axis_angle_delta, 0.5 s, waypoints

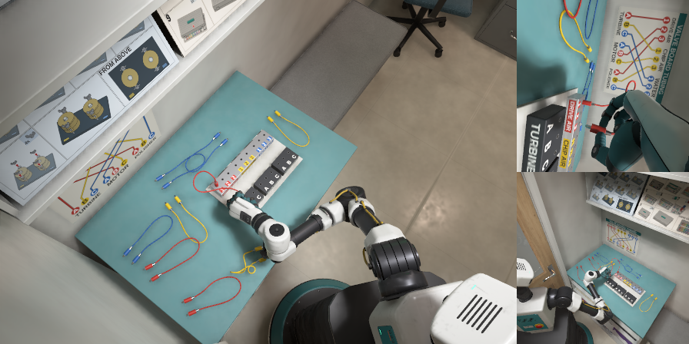R 333 -515 112, -19 -83 -52, 96 -27 8, 2, tips 19 33 107, 20 55 109, 7 45 63, -10 42 56, -22 42 51. Base. Camera 426 -96 1272, -13 -39 -91, -98 21 5

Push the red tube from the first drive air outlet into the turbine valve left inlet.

position: 0.0 0.0 -2.5; rotation: -0.61 0.77 -0.20 3.7; gripper: 0.0; thumb: -0.1 0.5 -0.3; index: 0.0 -0.9 -0.5; middle: 0.0 0.0 0.0; ring: 0.0 -0.1 0.1; little: 0.1 -0.2 0.1
base: 0.0 0.0 0.0
